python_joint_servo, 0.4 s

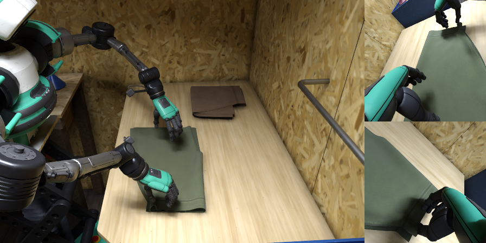R joints 98 55 -126 119 -146 51 -94, 451 -171 50, -3 0 -100, 100 9 -3, 30, tips 15 24 124, 21 68 126, 4 69 125, -13 68 122, -27 71 109. L joints 84 57 -98 110 75 -44 8, 462 126 99, -4 6 -100, -64 76 7, 85, tips 15 3 125, 21 -97 126, 4 -97 126, -12 -97 122, -28 -98 106. Torso joints 313. Base. Camera 505 -848 773, 2 84 -54, 100 -4 -2
right.servo_j([1.715, 0.954, -2.196, 2.077, -2.540, 0.883, -1.645])
right.gripper.move(0.030)
right.move_thumb(0.015, 0.024, 0.124)
right.move_index(0.021, 0.068, 0.126)
right.move_middle(0.004, 0.069, 0.125)
right.move_ring(-0.013, 0.068, 0.122)
right.move_little(-0.027, 0.071, 0.109)
left.servo_j([1.472, 0.987, -1.719, 1.926, 1.303, -0.770, 0.138])
left.gripper.move(0.085)
left.move_thumb(0.015, 0.003, 0.125)
left.move_index(0.021, -0.097, 0.126)
left.move_middle(0.004, -0.097, 0.126)
left.move_ring(-0.012, -0.097, 0.122)
left.move_little(-0.028, -0.098, 0.106)
torso.move(0.313)
base.move(0.000, 0.000, 0.000)

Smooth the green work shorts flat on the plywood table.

right.servo_j([1.689, 0.959, -2.173, 2.050, -2.541, 0.854, -1.699])
right.gripper.move(0.017)
right.move_thumb(0.015, 0.032, 0.123)
right.move_index(0.021, 0.062, 0.125)
right.move_middle(0.004, 0.063, 0.125)
right.move_ring(-0.013, 0.063, 0.122)
right.move_little(-0.028, 0.065, 0.109)
left.servo_j([1.473, 0.987, -1.718, 1.927, 1.304, -0.771, 0.139])
left.gripper.move(0.086)
left.move_thumb(0.015, 0.004, 0.125)
left.move_middle(0.004, -0.098, 0.126)
left.move_little(-0.027, -0.098, 0.106)
